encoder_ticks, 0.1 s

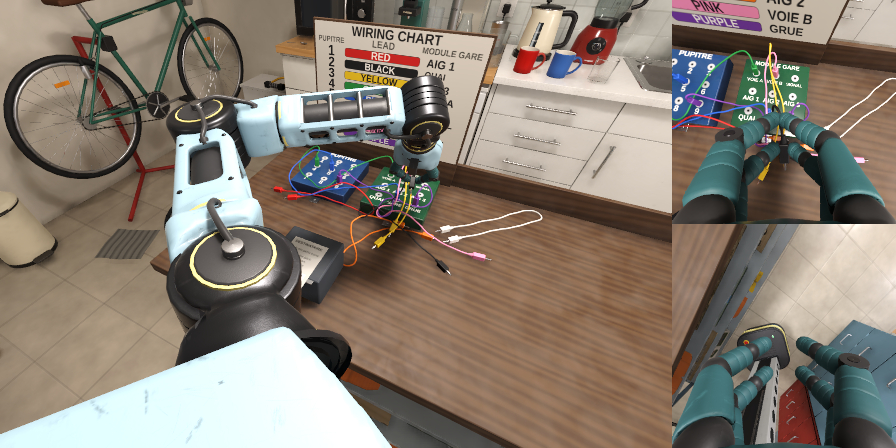R joints 116 72 -100 119 -75 99 -29, 396 -285 195, 0 0 -100, -23 -97 0, 25, tips 19 -20 131, 19 20 131, -19 20 131, -19 -20 131. L joints 85 93 -79 116 -119 83 -19, 460 510 165, 39 41 -83, 74 -68 1, 0, tips 19 1 131, 19 -10 133, -19 -11 131, -19 11 130. Torso joints 676. Base. Head 66 44. Camera 86 76 531, 29 66 -69, 92 -40 0
3369,2867,916,3403,1189,3178,1716,25,19,-20,131,19,20,131,-19,20,131,-19,-20,131,3013,3112,1151,3369,692,2990,1831,0,19,1,131,19,-10,133,-19,-11,131,-19,11,130,676,0,0,2048,2802,2543

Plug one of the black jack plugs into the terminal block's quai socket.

3369,2864,916,3400,1189,3179,1716,25,19,-21,131,19,21,130,-19,21,131,-19,-21,131,3023,3226,1076,3330,650,2706,1616,0,19,-14,123,19,15,119,-19,9,121,-19,-9,120,675,0,0,2048,2800,2543
